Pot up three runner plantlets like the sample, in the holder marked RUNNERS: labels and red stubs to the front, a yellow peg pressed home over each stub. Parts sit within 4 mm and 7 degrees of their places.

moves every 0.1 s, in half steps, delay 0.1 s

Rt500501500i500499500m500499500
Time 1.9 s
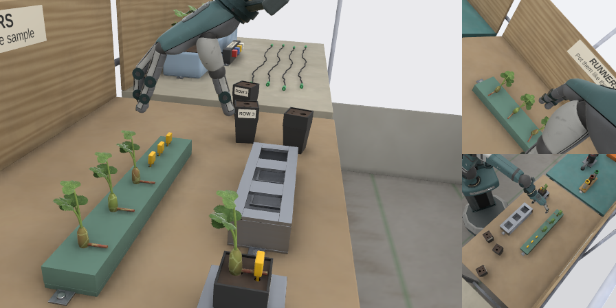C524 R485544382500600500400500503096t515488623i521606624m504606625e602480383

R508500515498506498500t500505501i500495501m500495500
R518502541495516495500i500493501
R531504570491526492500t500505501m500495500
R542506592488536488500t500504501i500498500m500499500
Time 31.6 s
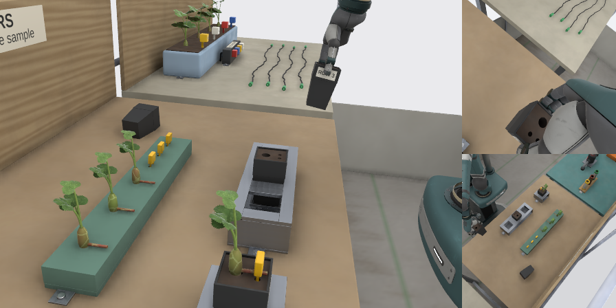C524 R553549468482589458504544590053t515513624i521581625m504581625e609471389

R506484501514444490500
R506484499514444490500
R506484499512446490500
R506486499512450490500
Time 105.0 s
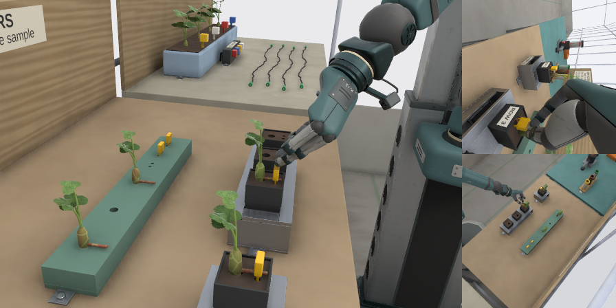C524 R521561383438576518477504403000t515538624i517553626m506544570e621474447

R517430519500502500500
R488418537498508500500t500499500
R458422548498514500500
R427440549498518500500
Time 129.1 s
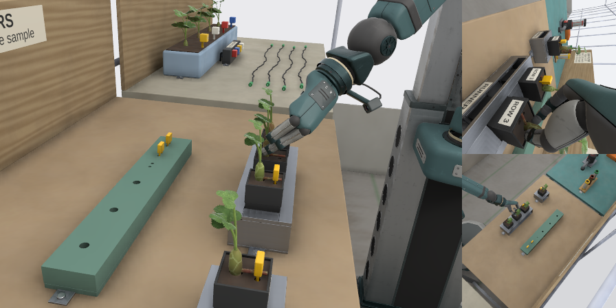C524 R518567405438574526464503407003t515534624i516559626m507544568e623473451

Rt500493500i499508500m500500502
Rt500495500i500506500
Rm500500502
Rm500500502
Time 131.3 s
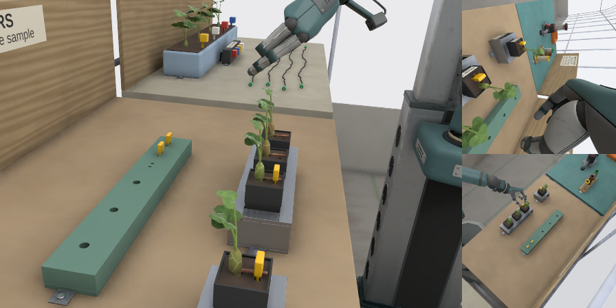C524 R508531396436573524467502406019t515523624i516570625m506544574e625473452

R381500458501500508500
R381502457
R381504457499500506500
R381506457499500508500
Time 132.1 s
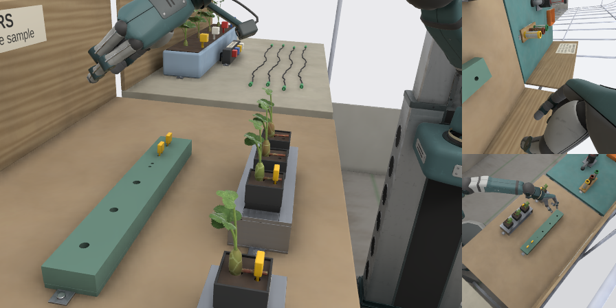C524 R461532379432569526466502406019t515523624i516570625m506544574e580504431

R477576492
R496544497499500504500
R500516498
hold
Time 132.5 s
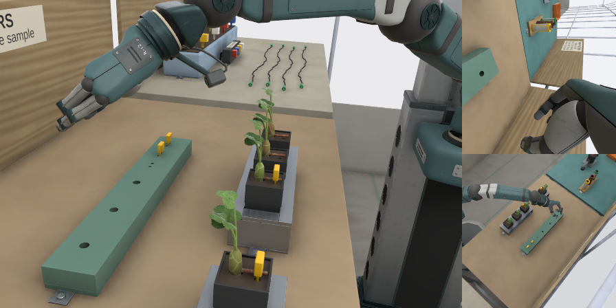C524 R451548376431567526466501406019t515523624i516570625m506544574e574514429

hold
R500500502 B499500501
B494500502
B484500503
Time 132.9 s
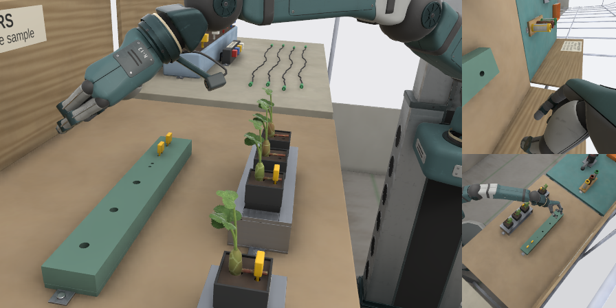C524 R451548376430567525466501406019t515523624i516570625m506544574e574513429

R502498502 B471500505
B459500507
B450500508
B444499509
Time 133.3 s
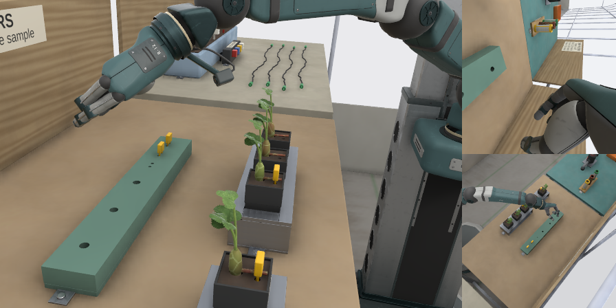C524 R454548385430567525467501405019t515523624i516570625m506544574e578513439

B439499511
B435499510
B435499509
B437499509
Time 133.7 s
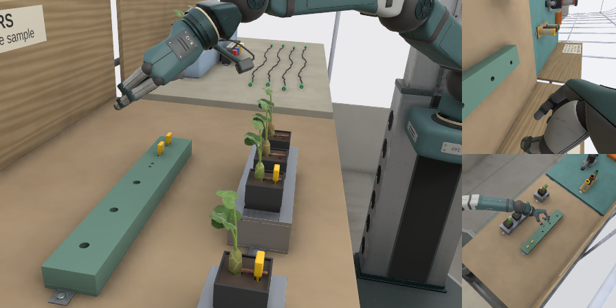C524 R463548404429567523470501405019t515523624i516570625m506544574e585513462

B442500508
B448500507
B457500507
B468500506
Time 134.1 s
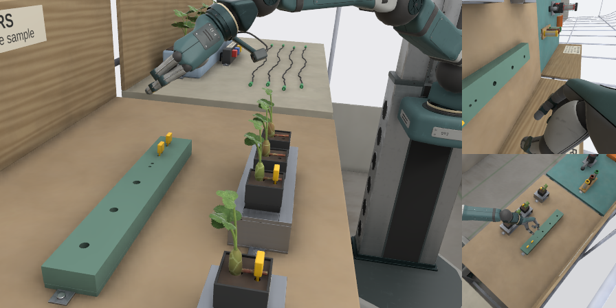C524 R471548425429567521473501404019t515523624i516570625m506544574e591513486

B479500503
hold
hold
hold
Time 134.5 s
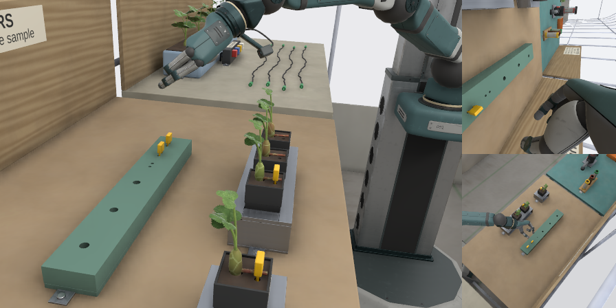C524 R474548433428567520474500403019t515523624i516570625m506544574e593513495

hold
hold
hold
hold
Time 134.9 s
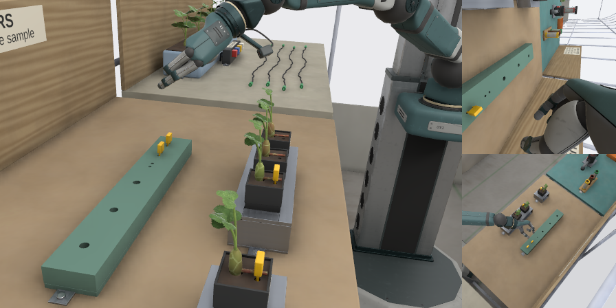C524 R474548432428567520474501404019t515523624i516570625m506544574e593513495

hold
R500528500
R500560498
R500584498
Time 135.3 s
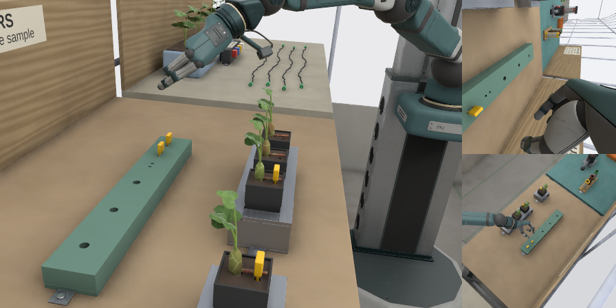C524 R474550433428567520474501404019t515523624i516570625m506544574e593513495

R500594498
R500584498500500500500
R500564498
R502534498
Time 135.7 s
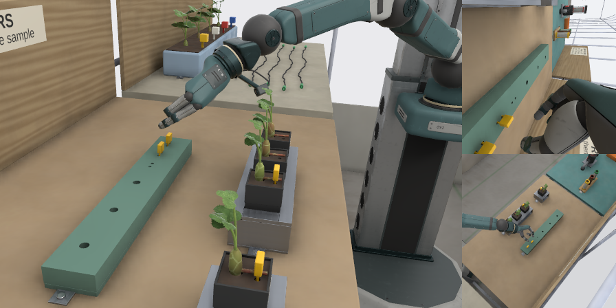C524 R474569432428567520474501404019t515523624i516570625m506544574e592516494

hold
hold
hold
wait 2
R496518499
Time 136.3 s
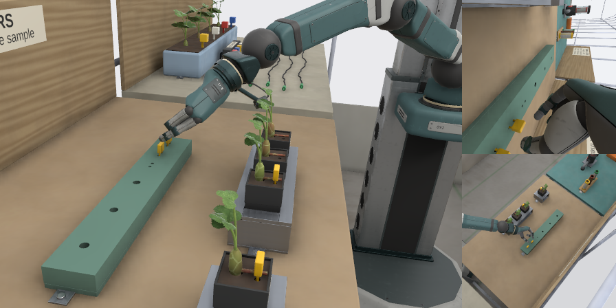C524 R474573432428567520474501403019t515523624i516570625m506544574e591517494

R490534498
R484536499
R483526503500502500500
R489514504
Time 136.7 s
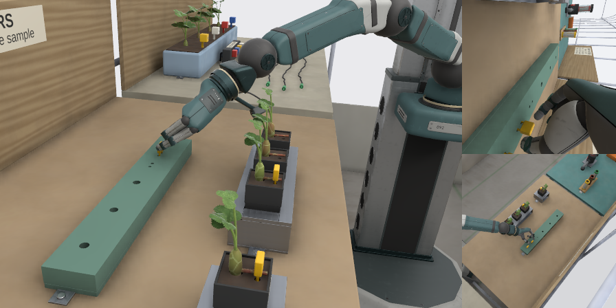C524 R472579432429567520474501404019t515523624i516570625m506544574e589521493

hold
hold
hold
R500500498
Rt500505500i499495500
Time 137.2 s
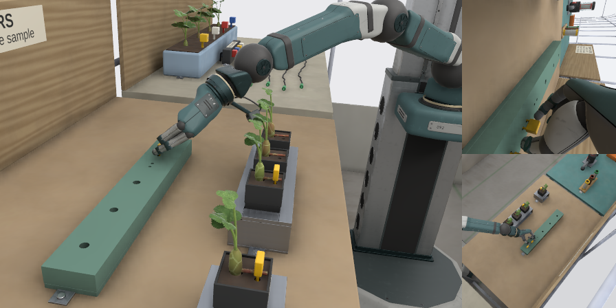C524 R471580432429567520473501404019t515523624i516570625m506544574e588524493

R500498498
Rt500505500i500495500
Rt500504500i500494500
Rt500504500i501494500
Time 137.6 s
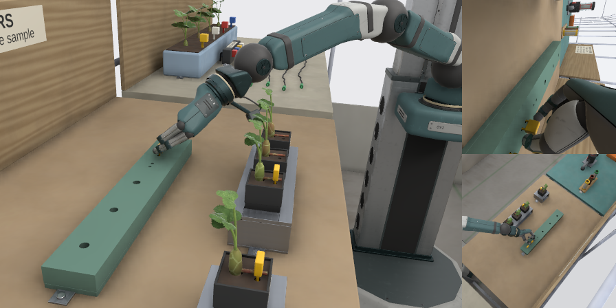C524 R470580432429567520473501404013t515527624i515566626m506544574e588524493

Rt500504500i501494500
Rt500501500i500497499
Rt500504499i500494498m500500499
Rt501508497i501490496m501500497
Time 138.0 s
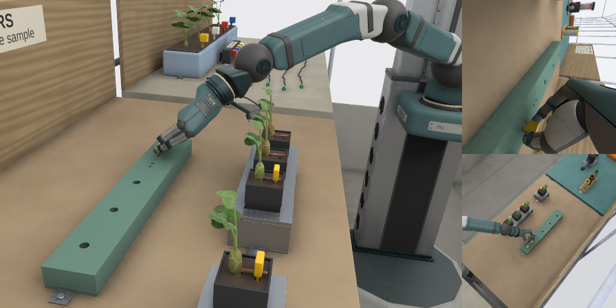C524 R471580432429567520473501404008t515530625i516562626m506544574e588524493

Rt501511497i502490497
R500496500t501511497i502490497m500500497
R500478500m500500497
R502458502m500500497
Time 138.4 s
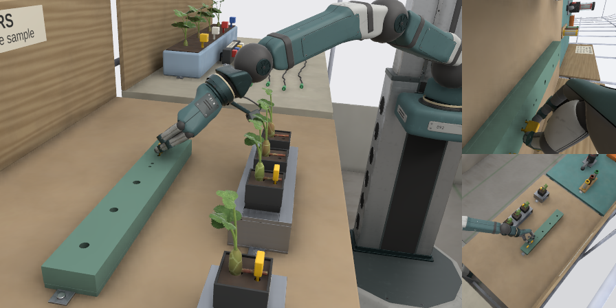C524 R470580432429567520473501404007t515530624i516561625m507544572e588524493

R510448504m500500497
R519448505
R545444511500500498500m500500497
R572440520498498498500
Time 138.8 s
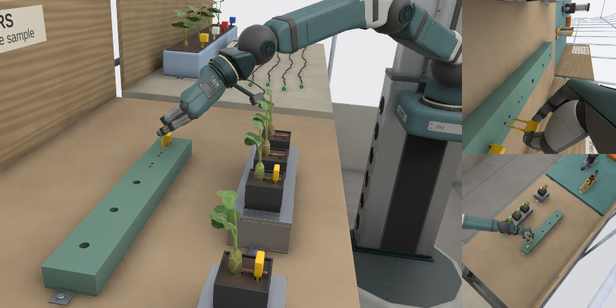C524 R472570433429567520473500404007t516530624i516561625m506544568e591518494

R591434525m500500497
R597434528498498498500
R602442531m500500497
R608452532501496496500
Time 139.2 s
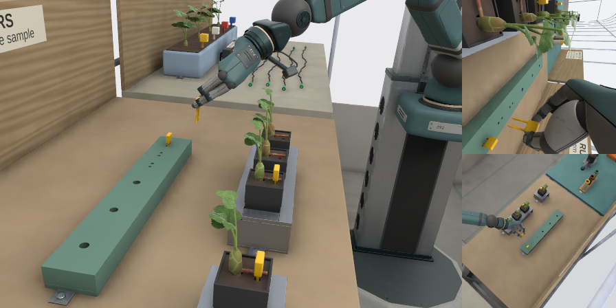C524 R490557437429568518475499403007t516530624i516561625m507544565e606495501

R614466533501496496500
R616482533499496496500
R616498533499496496500
R612508532499496496500
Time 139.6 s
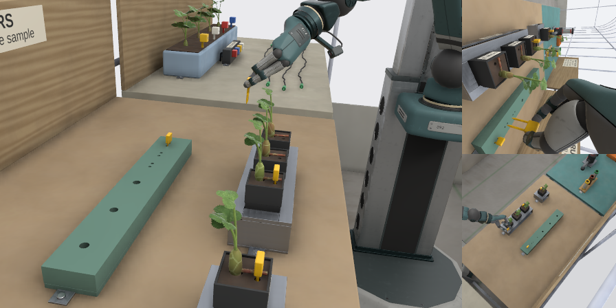C524 R515549444429569515478499403007t516530624i516561625m507544563e625480511

R599514528499496496500
R580514521501496496500
R545508511
hold
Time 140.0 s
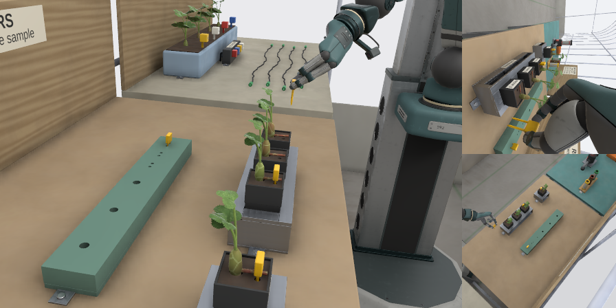C524 R536551450430570512481498402007t516530624i516561625m507544562e640473519

hold
R498502500500500500500
R500500500
hold
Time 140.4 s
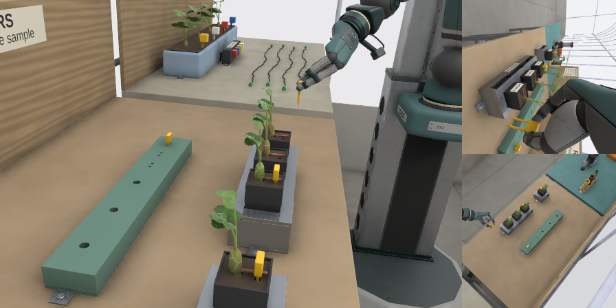C524 R538551451430570512481498402007t516530624i516561625m507544562e641473520

B501500500
B509500501
B523500502
B539500503
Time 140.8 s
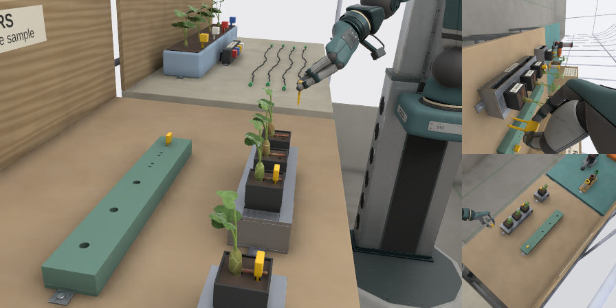C524 R538551450430570512481498402007t516530624i516561625m507544562e641473519

B549500504
B553500504
B550500504
B541500503
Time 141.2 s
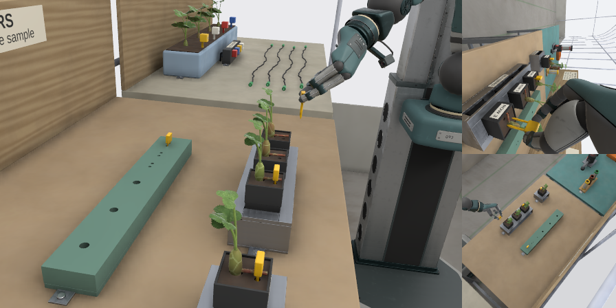C524 R536551431430570511482498402007t516530624i516561625m507544562e638473499

B526500503
hold
hold
R501500506 B500500500
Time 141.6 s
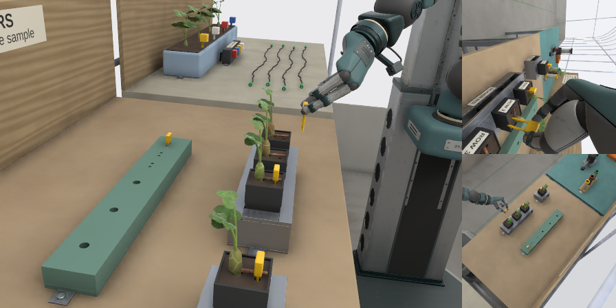C524 R535552415430570511483499401007t516530624i516561625m507544562e636473487

R499508516500502500500
R497516530500506498500
R491518545500508498500
R482522546500510498500
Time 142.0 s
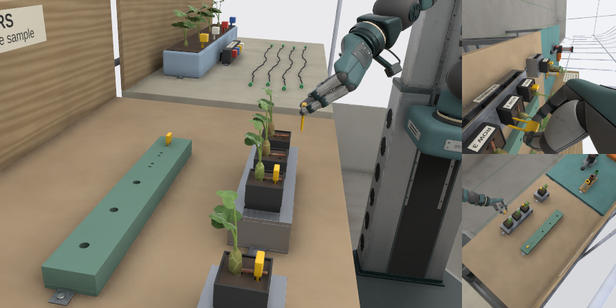C524 R534553419430571513481499402007t516530624i516561625m507544562e637473488

R473520532500510498500
R467512519500506498500t502510497i501490497m500501500
R476504508
hold
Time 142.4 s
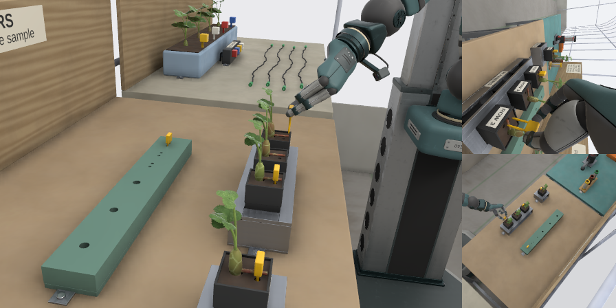C524 R530557426432572517475499403007t516530624i516561625m507544562e634473487

R500498502500500500500
hold
R500500500
R500502498506496501500
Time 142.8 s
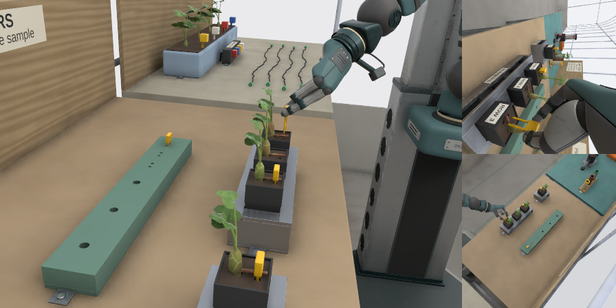C524 R528557427432572518474500403007t517531624i516561625m507545562e634474487

R503504496510492500500
R502504498508494499500
hold
R500500500
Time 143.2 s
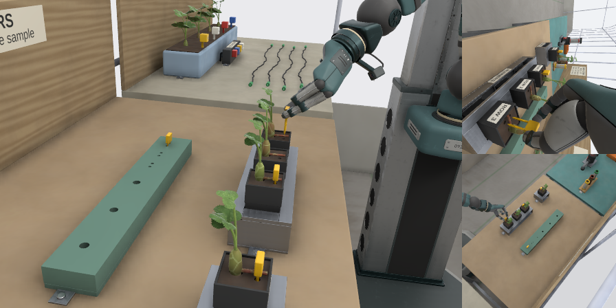C524 R529558426432571519478504403007t517531624i516561625m507545562e633474487

hold
hold
R500506500500498502500
R500512498501498504500
R498514498499498504500
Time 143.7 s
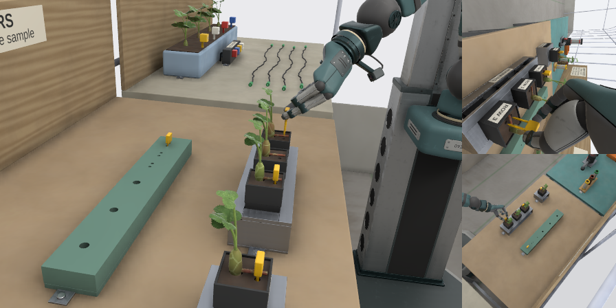C524 R529559426431570519478505402007t517531624i516561625m507545562e633474487

R500514500
R500514500500500500500t500509498
R500514500
hold
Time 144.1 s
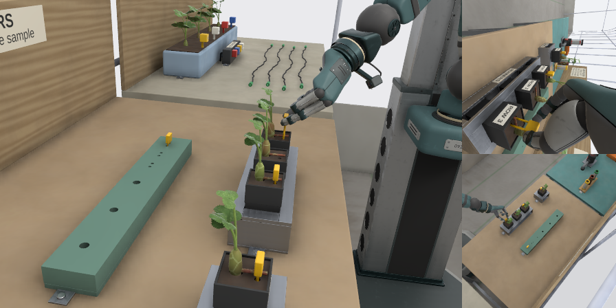C524 R528561426430569518479504402008t516531624i516561625m507545562e632474486

hold
R500502500
hold
Rt500507498i501492498
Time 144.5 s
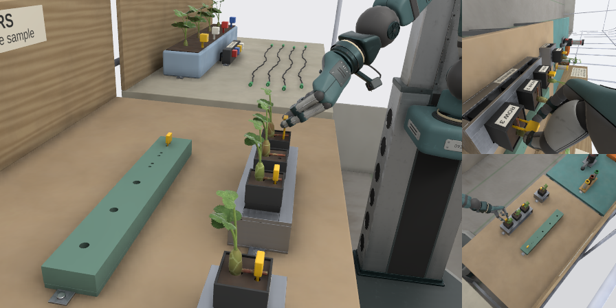C524 R529562426430569518479504402008t516531624i515561625m507545562e631474485

Rt500503499i500497499
Rt500499500i500501500
Rt500497500i500503500
Rt500495500i500505500
Rt500494500i500507500m500499505
Rt500497500i500505500m500499504
